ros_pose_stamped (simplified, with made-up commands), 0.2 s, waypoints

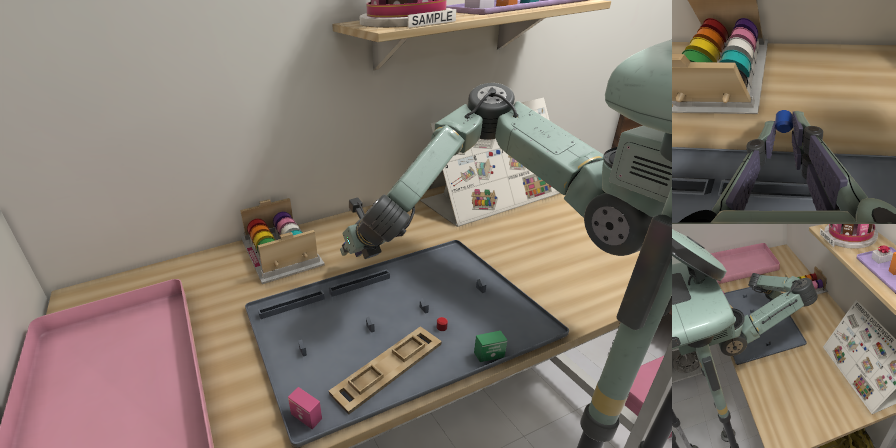R 651 334 73, 71 -3 -70, -4 -100 0, 21. Base. Camera -145 722 668, 79 -35 -51, -44 -89 -7
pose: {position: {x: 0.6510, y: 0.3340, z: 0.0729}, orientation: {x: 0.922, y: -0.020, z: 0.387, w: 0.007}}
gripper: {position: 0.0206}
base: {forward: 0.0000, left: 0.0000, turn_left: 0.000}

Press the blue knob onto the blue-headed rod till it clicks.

pose: {position: {x: 0.6616, y: 0.3833, z: 0.0649}, orientation: {x: 0.884, y: -0.021, z: 0.466, w: 0.015}}
gripper: {position: 0.0100}
base: {forward: -0.0001, left: 0.0002, turn_left: 0.000}
